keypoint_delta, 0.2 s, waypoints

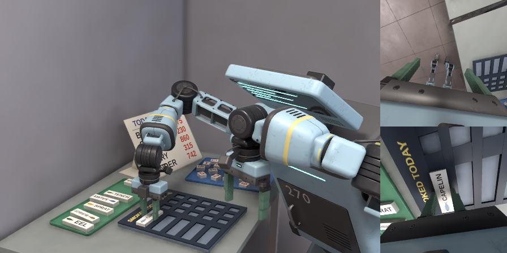R -129 708 1371, 0 100 1, 88 1 -48, 33. L 134 492 1005, 0 100 0, -57 0 82, 110. Base. Camera 741, 0 28 96, 100 0 0

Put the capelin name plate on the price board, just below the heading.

R500501501487500505513500491 L500500500 B500500500
